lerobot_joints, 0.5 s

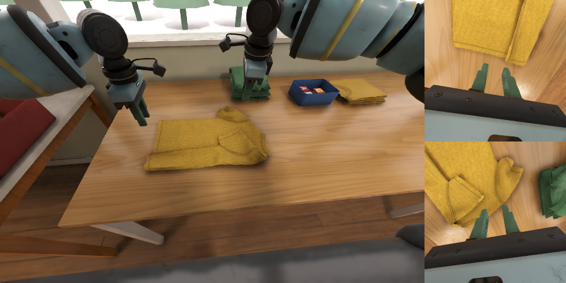R joints 140 26 -98 77 98 -87 -30, 630 -155 162, 17 0 -99, 97 -18 16, 28. L joints 131 33 -87 88 97 -97 -34, 566 171 133, 0 -1 -100, -100 0 0, 29. Torso joints 321. Base. Head -5 50. Camera 218 -7 417, 64 -6 -77, -9 -100 0
{"right_j1.pos": 140.0, "right_j2.pos": 26.2, "right_j3.pos": -98.2, "right_j4.pos": 77.1, "right_j5.pos": 97.9, "right_j6.pos": -86.9, "right_j7.pos": -29.7, "right_grip.pos": 26, "left_j1.pos": 130.8, "left_j2.pos": 32.8, "left_j3.pos": -86.9, "left_j4.pos": 88.0, "left_j5.pos": 96.9, "left_j6.pos": -97.5, "left_j7.pos": -33.9, "left_grip.pos": 26, "t1.pos": 321.4, "forward.pos": 0.0, "left.pos": 0.0, "turn_left.pos": 0.0, "pan.pos": -5.1, "tilt.pos": 50.1}

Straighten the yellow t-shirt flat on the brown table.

{"right_j1.pos": 140.1, "right_j2.pos": 26.3, "right_j3.pos": -98.2, "right_j4.pos": 77.3, "right_j5.pos": 97.9, "right_j6.pos": -86.9, "right_j7.pos": -29.4, "right_grip.pos": 26, "left_j1.pos": 130.8, "left_j2.pos": 32.9, "left_j3.pos": -86.9, "left_j4.pos": 88.2, "left_j5.pos": 96.9, "left_j6.pos": -97.5, "left_j7.pos": -33.9, "left_grip.pos": 26, "t1.pos": 321.4, "forward.pos": 60.4, "left.pos": 0.0, "turn_left.pos": 0.1, "pan.pos": -5.1, "tilt.pos": 50.1}
